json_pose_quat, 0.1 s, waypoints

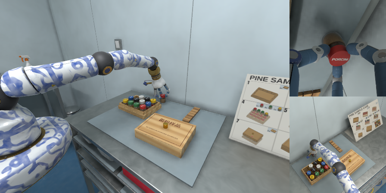R 804 -89 913, 37 -5 -93, 92 -12 37, 32, tips 0 -23 146, 21 12 146, -22 12 146. Base. Camera 73 -574 1282, 69 61 -39, 65 -76 -5
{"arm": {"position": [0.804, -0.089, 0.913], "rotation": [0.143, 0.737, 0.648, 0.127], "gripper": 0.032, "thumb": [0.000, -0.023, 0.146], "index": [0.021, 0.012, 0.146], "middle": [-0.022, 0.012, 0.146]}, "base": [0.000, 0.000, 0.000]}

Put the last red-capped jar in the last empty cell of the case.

{"arm": {"position": [0.804, -0.089, 0.930], "gripper": 0.017, "thumb": [0.000, -0.014, 0.142], "index": [0.007, 0.005, 0.140], "middle": [-0.008, 0.005, 0.140]}}
